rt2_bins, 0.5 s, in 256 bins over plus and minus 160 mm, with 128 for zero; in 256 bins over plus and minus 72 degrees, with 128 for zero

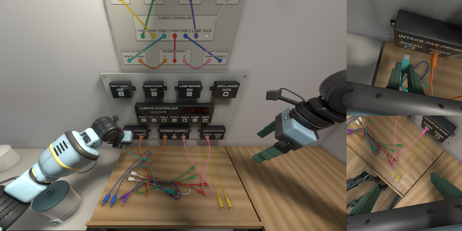R 428 -271 305, 22 29 -93, 80 -60 0, 110. L 604 242 126, 49 0 -87, 1 -100 0, 15. Base. Head 0 34. Camera 179 0 580, 83 0 -55, 0 -100 0

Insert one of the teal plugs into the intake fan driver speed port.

0 128 128 128 128 128 128 1 145 126 127 128 128 128 255 128 128 128 128 128
